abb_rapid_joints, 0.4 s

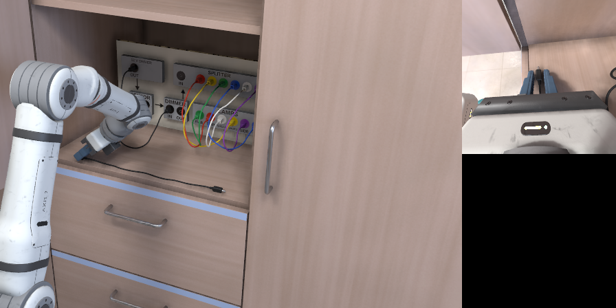R joints -3 17 104 54 67 -112, 551 193 17, 1 74 -67, 100 -1 0, 20. Torso joints 316. Base. Camera -530 -619 655, 85 31 -43, 36 -93 5
MoveAbsJ [-3.2,17.1,104.2,53.6,67.0,-112.0], vmax, fine, tool0;
g_MoveTo 19.7;
Set_torso [316.1];
Set_base [0.0,0.0,0.0];

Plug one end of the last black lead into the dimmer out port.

MoveAbsJ [-3.3,17.2,104.4,53.7,66.7,-112.3], vmax, fine, tool0;
g_MoveTo 0.0;
Set_base [-0.1,0.0,0.0];
